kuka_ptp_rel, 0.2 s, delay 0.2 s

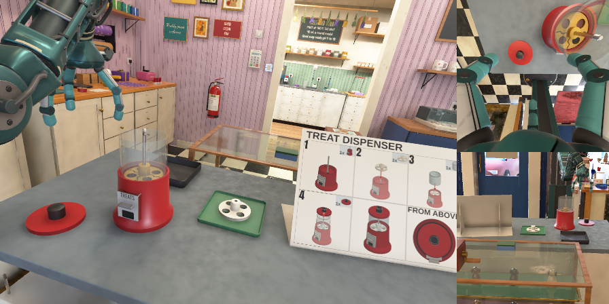R joints -13 45 91 33 -106 145, 572 170 269, 0 0 -100, -41 -91 0, 126, tips 0 -71 152, 62 36 153, -62 36 153. Torso joints 777. Base. Camera 184 -288 410, 90 28 -35, 34 -93 12

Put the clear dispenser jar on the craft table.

PTP_REL {A1 4.17, A2 3.17, A3 -7.02, A4 0.73, A5 2.24, A6 -3.43}
GRIP(126.5)
